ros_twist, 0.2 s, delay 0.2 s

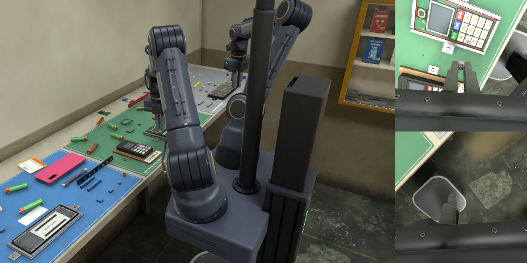R 201 -469 1024, 0 0 -100, -57 -82 0, 15. L 384 -139 923, 0 1 -100, -97 -23 0, 8. Base. Camera -263 790 1535, 40 -77 -49, -89 -46 1

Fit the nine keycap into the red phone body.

right_twist: {linear: {x: 0.000, y: 0.000, z: 0.000}, angular: {x: 0.00, y: 0.00, z: 0.00}}
right_gripper: {position: 0.015}
left_twist: {linear: {x: -0.017, y: -0.074, z: -0.067}, angular: {x: 0.02, y: 0.00, z: -0.16}}
left_gripper: {position: 0.006}
cmd_vel: {linear: {x: 0.000, y: 0.000}, angular: {z: 0.00}}
